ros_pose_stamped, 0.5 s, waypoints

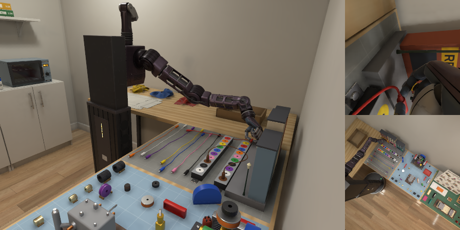R 137 -740 41, -64 2 -77, -3 -100 0, 2, tips 14 28 90, 17 48 92, 6 37 54, -8 34 49, -18 33 44. Base. Camera -793 -968 490, 75 56 -35, 61 -79 3
pose: {position: {x: 0.1373, y: -0.7402, z: 0.0406}, orientation: {x: -0.941, y: 0.014, z: 0.338, w: 0.006}}
gripper: {position: 0.0016}
thumb: {thumb_x: 0.0141, thumb_y: 0.0285, thumb_z: 0.0899}
index: {index_x: 0.0167, index_y: 0.0485, index_z: 0.0915}
middle: {middle_x: 0.0056, middle_y: 0.0369, middle_z: 0.0543}
ring: {ring_x: -0.0082, ring_y: 0.0338, ring_z: 0.0494}
little: {little_x: -0.0179, little_y: 0.0335, little_z: 0.0444}
base: {forward: 0.0000, left: 0.0000, turn_left: 0.000}

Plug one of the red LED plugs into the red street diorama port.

pose: {position: {x: 0.1375, y: -0.7403, z: 0.0458}, orientation: {x: -0.941, y: 0.014, z: 0.338, w: 0.006}}
gripper: {position: 0.0001}
thumb: {thumb_x: 0.0152, thumb_y: 0.0321, thumb_z: 0.0883}
index: {index_x: 0.0163, index_y: 0.0439, index_z: 0.0894}
middle: {middle_x: 0.0055, middle_y: 0.0375, middle_z: 0.0528}
ring: {ring_x: -0.0083, ring_y: 0.0349, ring_z: 0.0483}
little: {little_x: -0.0178, little_y: 0.0345, little_z: 0.0437}
base: {forward: -0.0002, left: 0.0001, turn_left: 0.000}
